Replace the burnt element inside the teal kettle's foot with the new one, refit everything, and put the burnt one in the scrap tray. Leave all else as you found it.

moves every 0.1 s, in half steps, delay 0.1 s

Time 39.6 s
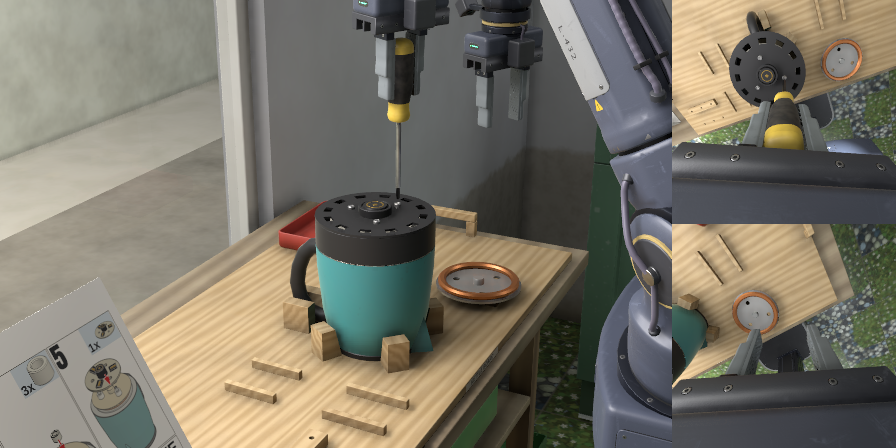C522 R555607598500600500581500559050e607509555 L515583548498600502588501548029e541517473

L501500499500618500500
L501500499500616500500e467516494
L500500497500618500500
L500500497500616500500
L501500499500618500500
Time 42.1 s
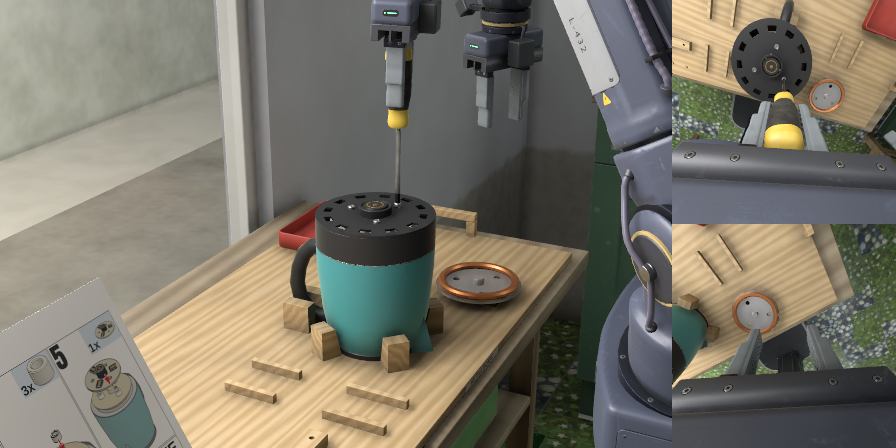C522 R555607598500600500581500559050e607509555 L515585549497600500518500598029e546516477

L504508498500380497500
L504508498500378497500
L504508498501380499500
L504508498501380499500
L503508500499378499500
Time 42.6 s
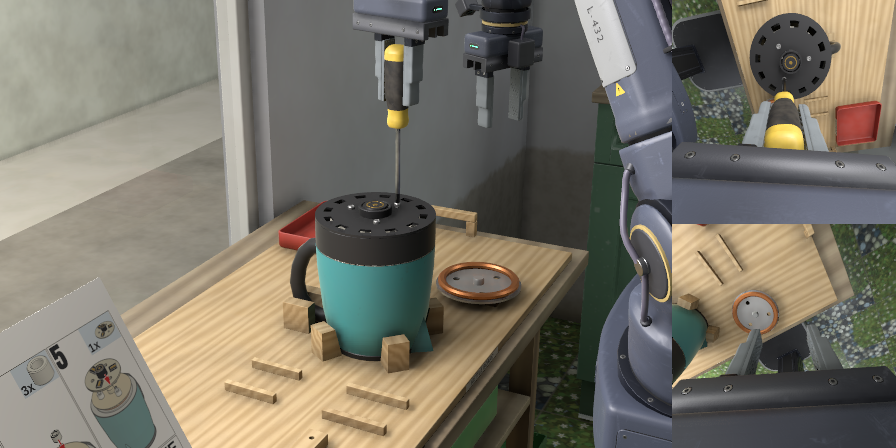C522 R555607598500600500581500559050e607509555 L515585549499600498420500561029e552516481

L501508499499388499500
L501508499501430499500
L503508497501470499500
hold
hold
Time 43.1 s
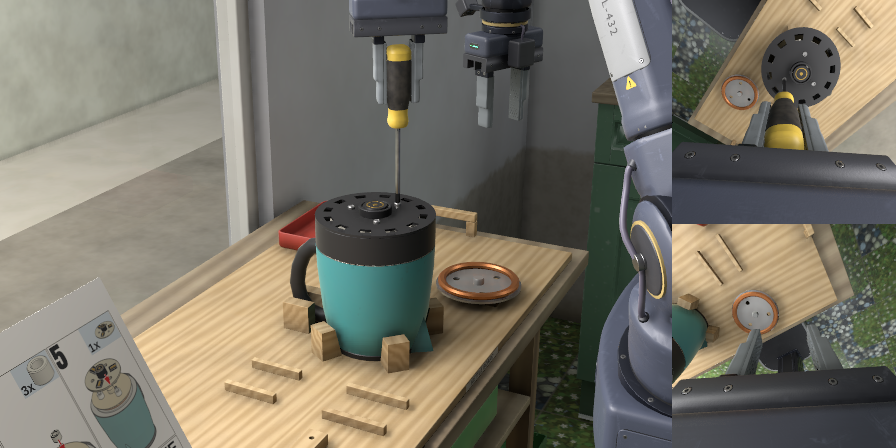C522 R555607598500600500581500559050e607509555 L515585549501600498401500489029e557516485

L503490497
L503476497500508500500
L504476498500548500500
L503492497500590500500
L501500496500612500500
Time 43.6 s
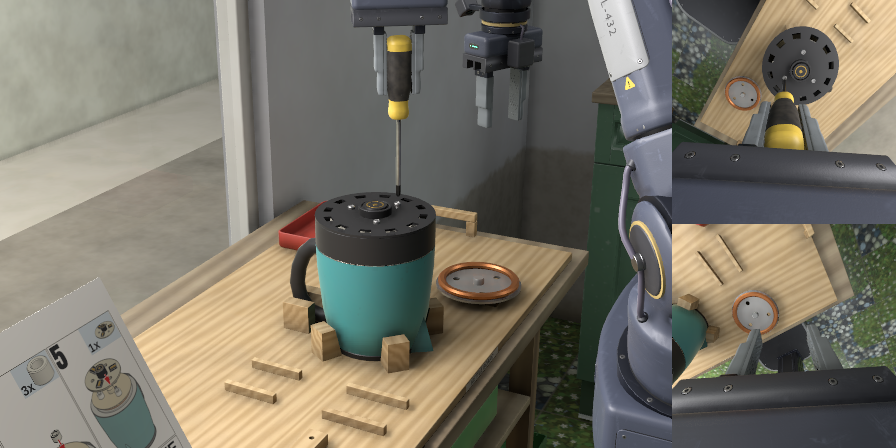C522 R555607598500600500581500559050e607509555 L515582549500600497401500514029e555516483

L501500496500616500500
L503498497500618500500
L501500499500618500500
L500500497500618500500
L501500496500618500500
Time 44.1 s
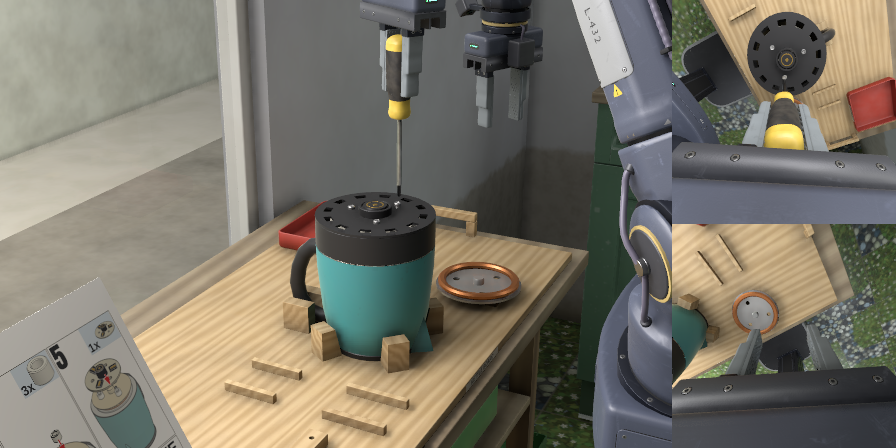C522 R555607598500600500581500559050e607509555 L515582549498600498455501590029e551516479

L501500496500618500500
L501500496500616500500
L501500496500618500500
L500500497500618500500
L500500497500618500500
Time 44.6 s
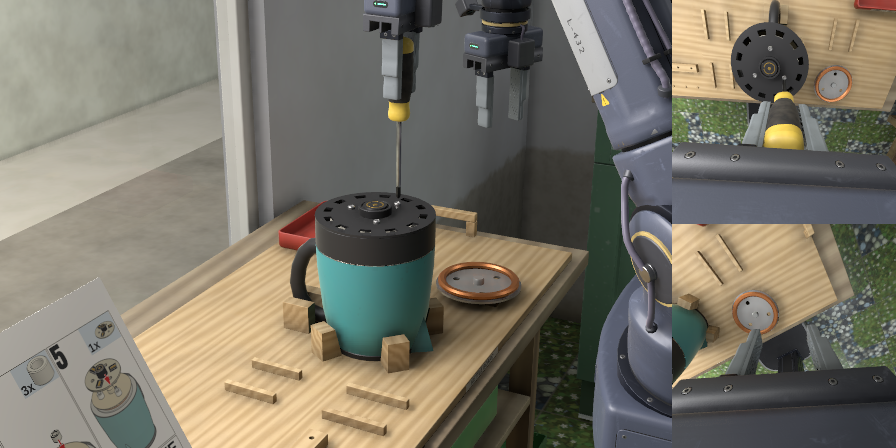C522 R555607598500600500581500559050e607509555 L515583548497600501559501581029e544516474

L500500497500618500500
L500500497500618500500
L501500499500620500500
L501500499500620500500
L500500497500618500500
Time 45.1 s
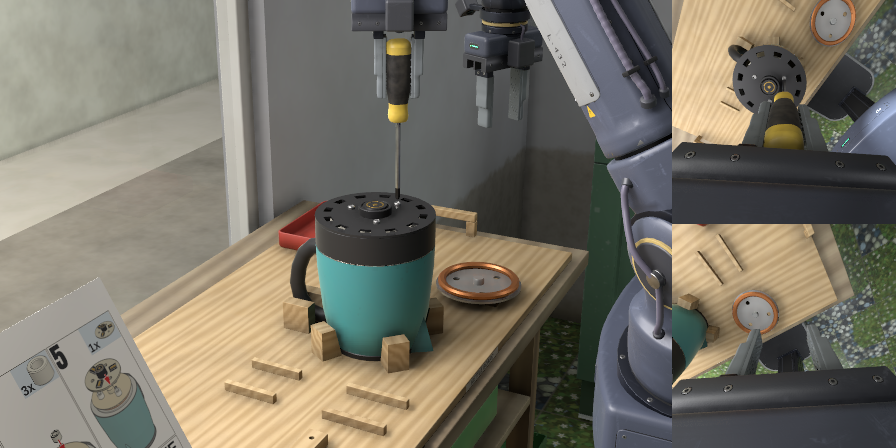C522 R555607598500600500581500559050e607509555 L515583548500600503596501473029e536519471

L500500497500618500500e467520497
L501498499500616500500
L501500499500616500500
L501502499501608501500
L501510499501568501500
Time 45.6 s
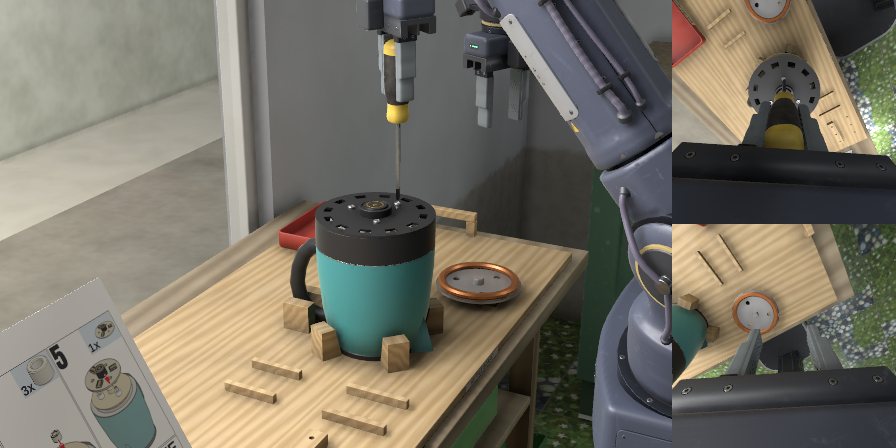C522 R555607598500600500581500559050e608509555 L515583548503600501531500405029e530523471

L501516499500518500500
L501512499500456500500
L503508497499408501500
L503508497499386501500
L501508496500380500500
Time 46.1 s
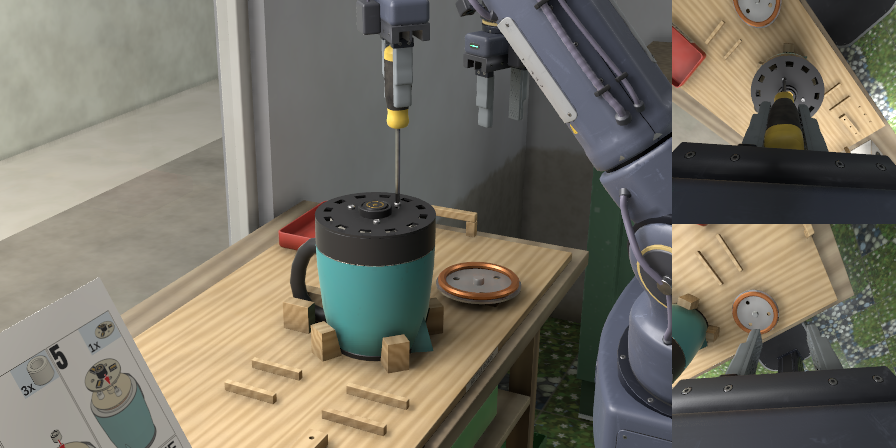C522 R555607598500600500581500559050e607509555 L515585549502600501534501406029e530523471

L501508496500378500500
L501508496500382500500
L503508497499382499500
L503508497499378499500
L503508497499380499500
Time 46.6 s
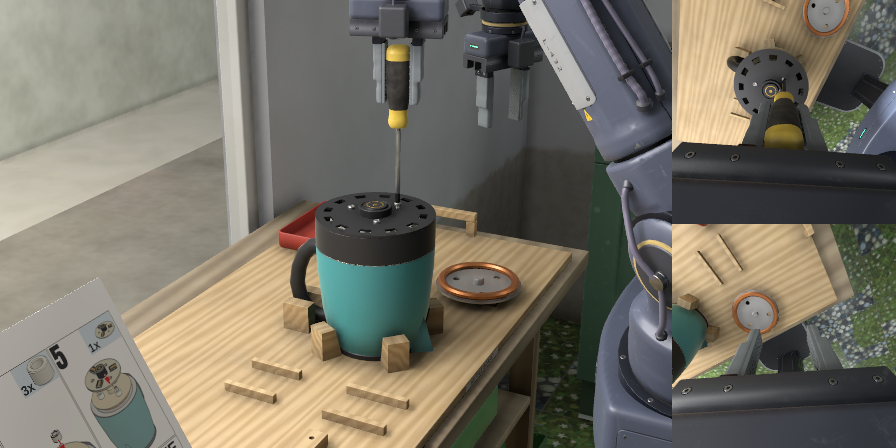C522 R555607598500600500581500559050e607509555 L515585548499600503600501497029e538519472

L503508497499378499500
L503508497499380499500
L504508496499380499500
L504508496499378499500
L504508498499380499500
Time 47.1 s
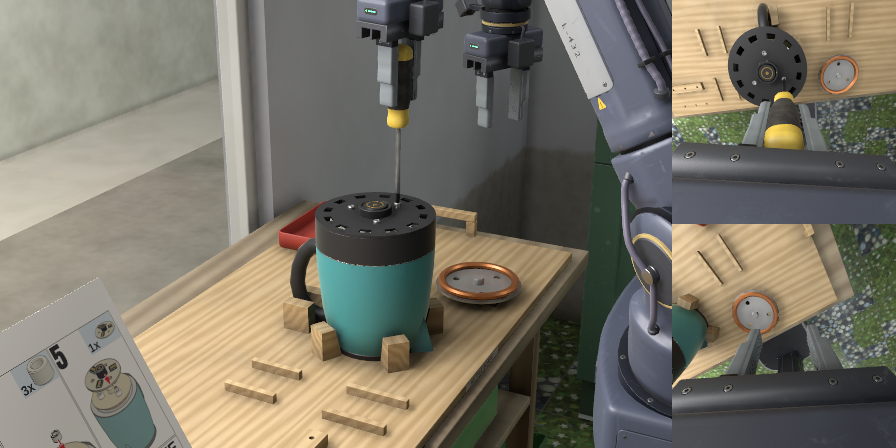C522 R555607598500600500581500559050e607509555 L515585549498600501557500582029e544517475

L504508498499380499500
L503508497500382497500
L503508497501380499500
L504508498500380500500
L503508500499378499500
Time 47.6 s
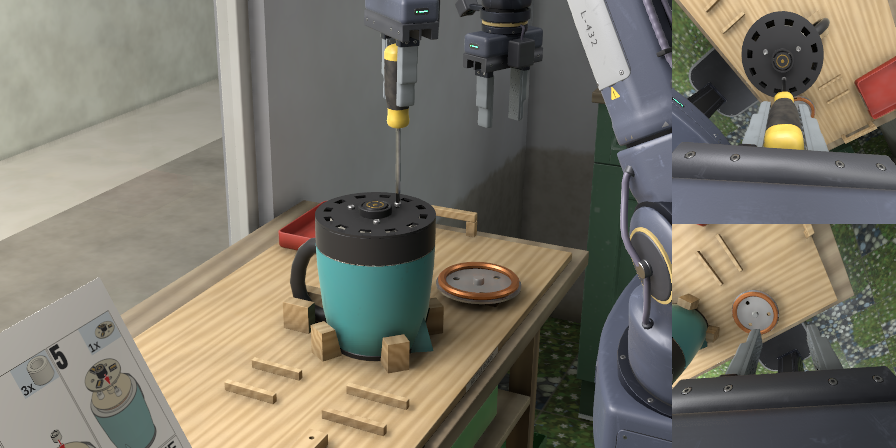C522 R555607598500600500581500559050e607509555 L515585549498600499454500589029e550516479

L501508499500382497500
L501508499501382499500
L503508497500390500500
L503508497500428500500
L501508499499472499500
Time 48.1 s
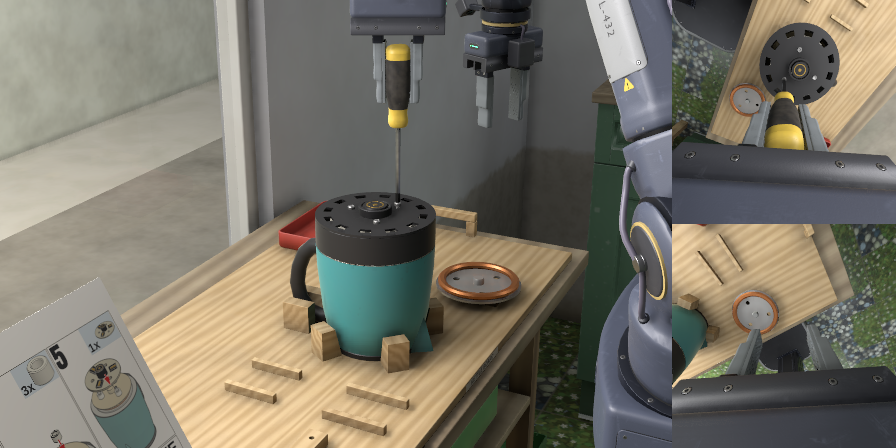C522 R555607598500600500581500559050e607509555 L515585549500600498400500501029e556516484

hold
hold
L503490497
L503476497500506500500
L503472497503542500500
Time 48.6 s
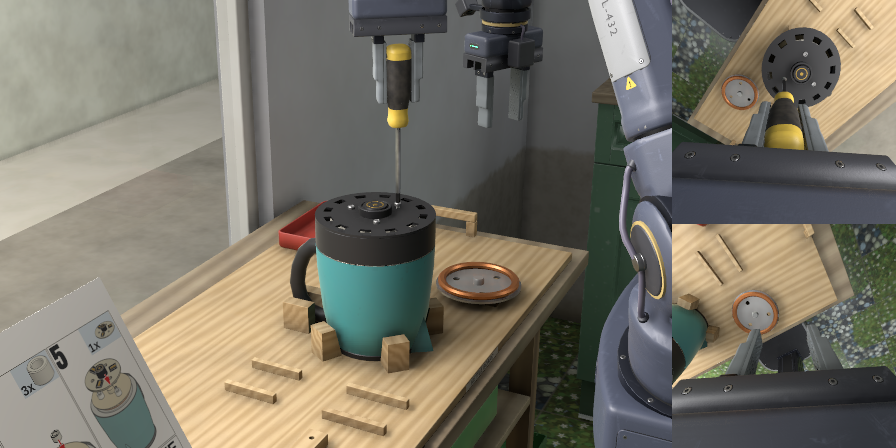C522 R555607598500600500581500559050e607509555 L515585549501600497401501489029e557517485

L503484494501582499500
L498492496500604500500
L494496497500608500500
L493498496500608500500
L490498496500608500500
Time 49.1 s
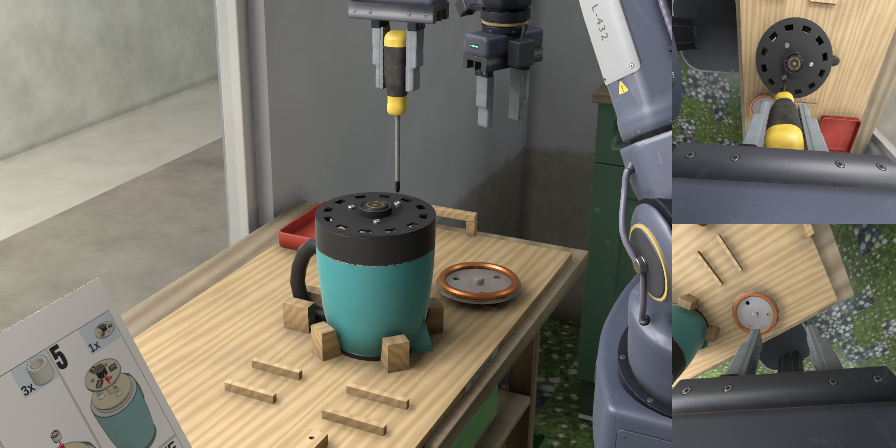C522 R555607598500600500581500559050e607509555 L515581549499600497418501557029e553516482

L490498496500608500500
L487498496500606500500
L484500496500608500500
L481498496501608499500
L481498496501606499500
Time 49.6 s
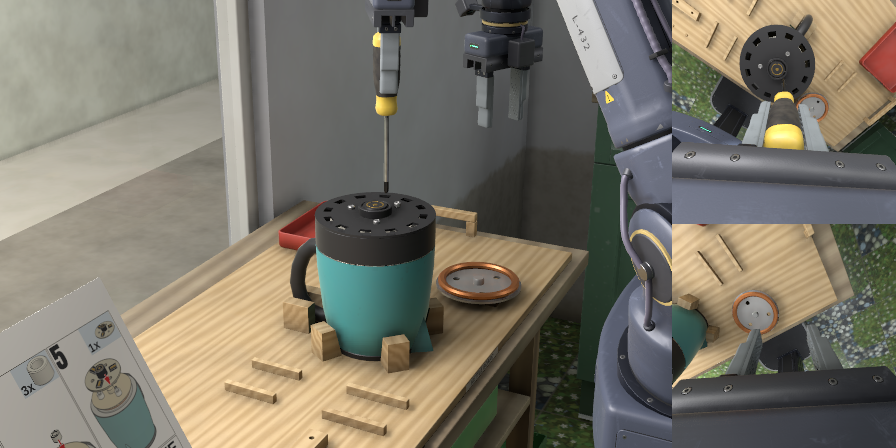C522 R555607598500600500581500559050e607509555 L511581548497600499505501600029e546517478

L481498496500608500500
L484500496500606500500
L483500495500608500500
L481498496501608501500
L483498498501606501500
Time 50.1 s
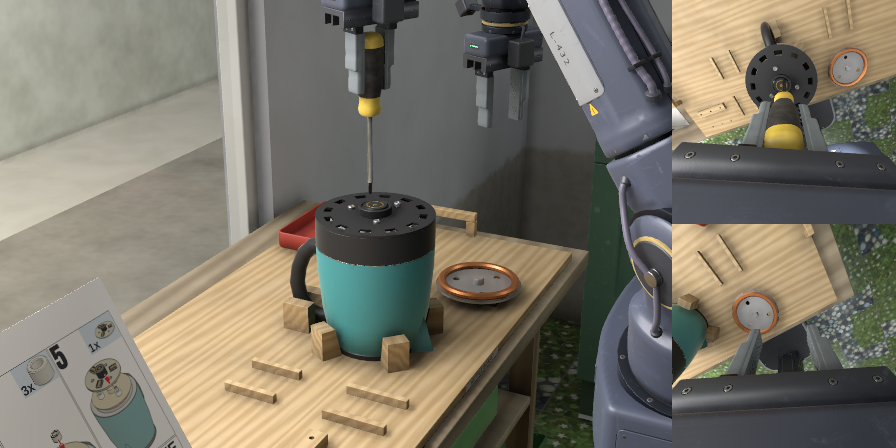C522 R555607598500600500581500559050e608509555 L506581548499600501587500550029e538520475

L486498498500608500500
L486498498500608500500
L489498498500606500500
L491500497500610500500
L493498499501608501500
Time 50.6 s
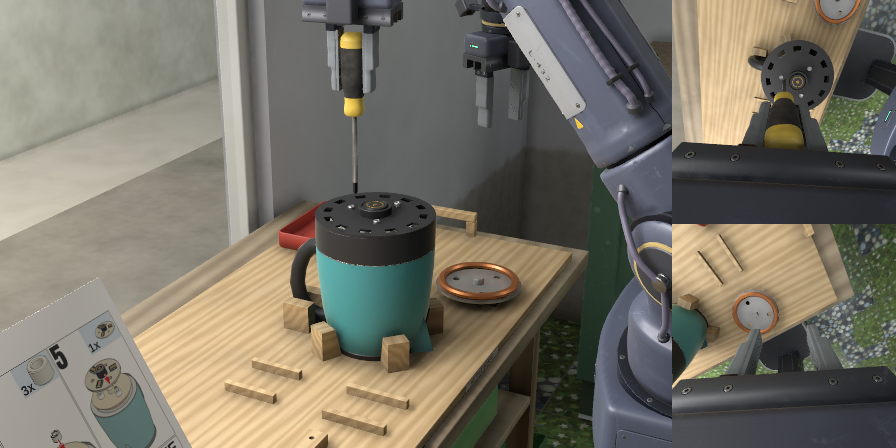C522 R555607598500600500581500559050e608509555 L501581548501600502589500454029e531523474

L497500500501608501500
L501504499500606500500
L501508499500600500500
L501506499500564500500
hold
